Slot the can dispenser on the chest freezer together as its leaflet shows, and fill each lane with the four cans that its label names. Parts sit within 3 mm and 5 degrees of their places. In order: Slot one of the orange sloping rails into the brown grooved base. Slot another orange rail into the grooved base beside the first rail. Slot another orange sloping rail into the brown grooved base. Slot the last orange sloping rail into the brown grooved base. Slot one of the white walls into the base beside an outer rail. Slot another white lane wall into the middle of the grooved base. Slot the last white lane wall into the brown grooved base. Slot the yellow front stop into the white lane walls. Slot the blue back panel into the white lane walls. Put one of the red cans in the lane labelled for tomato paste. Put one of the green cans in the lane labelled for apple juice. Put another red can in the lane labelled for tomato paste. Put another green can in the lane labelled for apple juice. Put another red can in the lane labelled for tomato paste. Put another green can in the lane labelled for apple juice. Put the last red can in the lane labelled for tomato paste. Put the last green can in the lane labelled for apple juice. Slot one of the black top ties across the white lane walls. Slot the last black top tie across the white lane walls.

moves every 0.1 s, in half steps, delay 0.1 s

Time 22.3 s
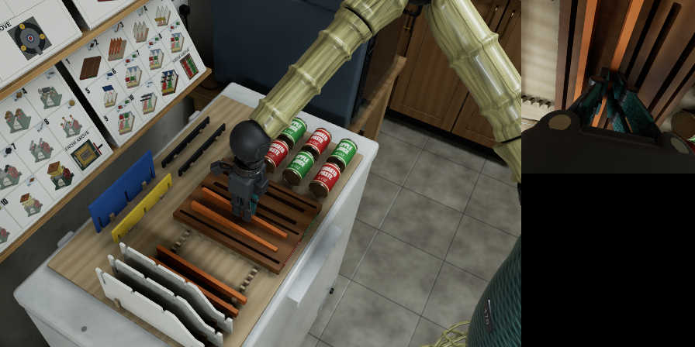C549 R499744434496600497552505585009e586623492

R498504498498500498500
hold
R500502498
hold
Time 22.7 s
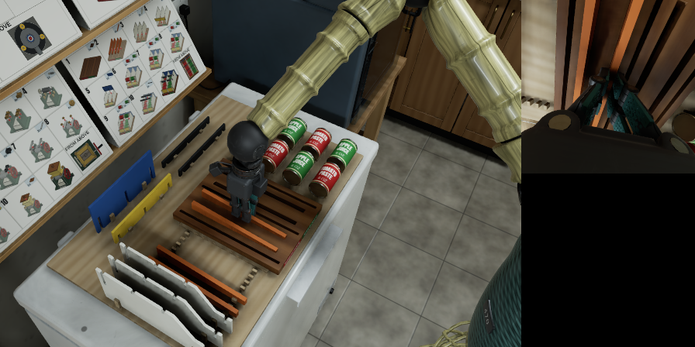C549 R499746434497600496552505585009e585625493

hold
R500500498500500500513
hold
hold
hold
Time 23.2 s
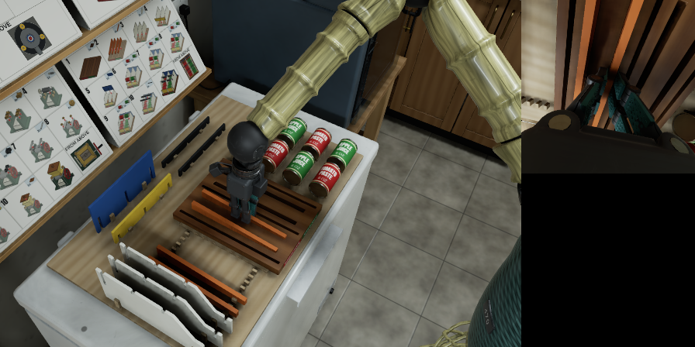C549 R499746434497600496552505585022e585625493

hold
hold
hold
R500480500
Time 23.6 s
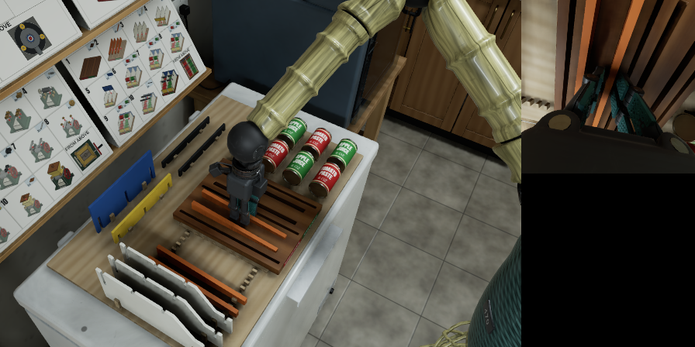C549 R499746434497600496552505585023e585625493

R500460498
R501448496
R498446490e516482499
R492458469e497484484
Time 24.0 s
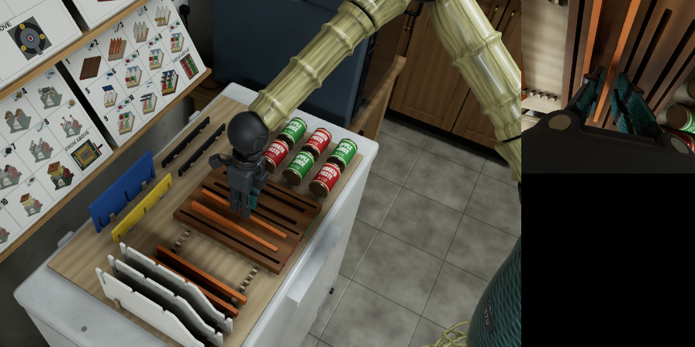C549 R499737433497600496552505585023e588622493

R486474448502500500500e475484464
R479490425e455484446
R474498407502500498500e442486434
R473500403502500498500e439488428
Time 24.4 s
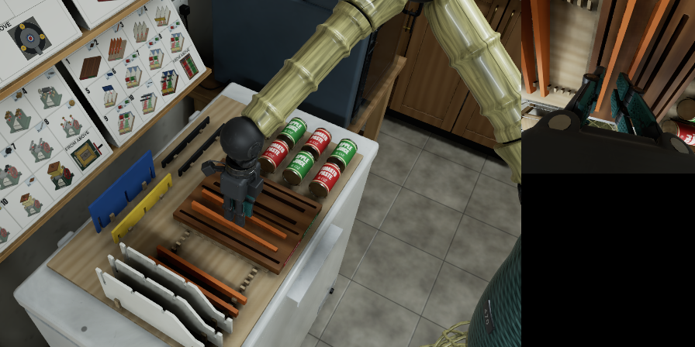C549 R495732420498600497552504585023e584618486

R475502403502500498500e441492428
R476500407502500500500e446494429
R476502409502500500500e450498430
R479500423e460498441
